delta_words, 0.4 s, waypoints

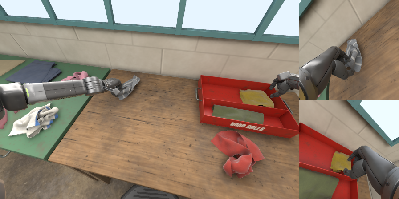R 561 402 404, 7 98 19, 37 -21 91, 17, tips 15 24 124, 15 69 125, 7 44 75, -10 40 66, -21 39 59. L -186 526 522, 7 98 20, -32 21 -92, 16, tips 15 -25 124, 15 -68 125, 6 -44 74, -10 -40 66, -21 -39 60. Base. Head 4 46. Camera 1378, 0 75 66, 100 0 0

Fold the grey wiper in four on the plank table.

R right 0 open 1t500500500i500500500r500500499l500500500 L right 1 down 8 near 6 tipnear 4 cw 5 tipleft 2 close 6t501494499i501506499m500500499r500500500l500500499 B500500500 E500500
